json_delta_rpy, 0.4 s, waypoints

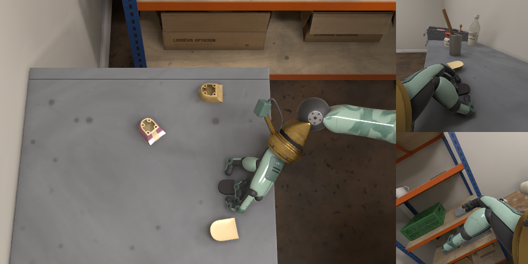R 454 56 327, 51 81 -28, 85 -53 1, 81, tips 13 -10 103, 18 89 104, 3 90 105. L 231 535 0, 1 78 -63, 100 -1 0, 23, tips 14 -14 90, 14 -64 91, 5 -37 62. Camera -105 582 1109, 37 0 -93, 0 -100 0

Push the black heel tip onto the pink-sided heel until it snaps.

{"right": {"position": {"x": 0.6, "y": 0.5, "z": -0.3}}, "left": {"position": {"x": 0.4, "y": 0.0, "z": -0.8}, "rotation": {"roll": -0.3, "pitch": -0.1, "yaw": -0.1}, "grip": 0.21, "thumb": {"thumb_x": 0.0, "thumb_y": -4.0, "thumb_z": 0.0}, "index": {"index_x": 0.1, "index_y": 5.2, "index_z": 0.7}, "middle": {"middle_x": 0.0, "middle_y": 0.0, "middle_z": 0.1}}}
